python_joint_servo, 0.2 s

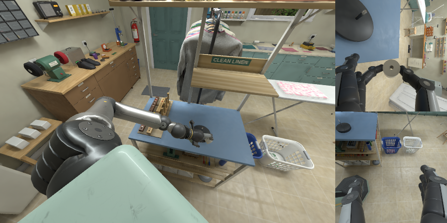R joints 72 134 -85 118 -38 31 146, 308 -574 1181, 63 27 -73, 49 -86 11, 126, tips 0 -75 145, 23 74 147, 0 74 147, -23 74 147. L joints 39 60 -73 122 -11 -29 -130, 527 107 1016, 62 -52 -58, 26 -57 78, 30, tips 0 25 145, 23 -78 145, 0 -22 146, -23 -78 145. Torso joints 886. Base. Head 42 46. Camera 111 53 1614, 52 47 -72, 67 -74 0
right.servo_j([1.248, 2.343, -1.482, 2.058, -0.663, 0.533, 2.551])
right.gripper.move(0.126)
right.move_thumb(0.000, -0.075, 0.145)
right.move_index(0.023, 0.074, 0.147)
right.move_middle(0.000, 0.074, 0.147)
right.move_ring(-0.023, 0.074, 0.147)
left.servo_j([0.673, 1.055, -1.281, 2.124, -0.185, -0.507, -2.273])
left.gripper.move(0.030)
left.move_thumb(0.000, 0.025, 0.145)
left.move_index(0.023, -0.078, 0.145)
left.move_middle(0.000, -0.022, 0.146)
left.move_ring(-0.023, -0.078, 0.145)
torso.move(0.886)
base.move(0.000, 0.000, 0.000)
head.move(0.733, 0.799)

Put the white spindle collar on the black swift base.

right.servo_j([1.249, 2.344, -1.484, 2.058, -0.662, 0.534, 2.549])
left.servo_j([0.801, 0.933, -1.299, 1.988, -0.341, -0.622, -2.451])
left.gripper.move(0.014)
left.move_thumb(0.000, 0.015, 0.142)
left.move_index(0.023, -0.078, 0.146)
left.move_middle(0.000, -0.006, 0.141)
left.move_ring(-0.023, -0.078, 0.146)
head.move(0.732, 0.800)
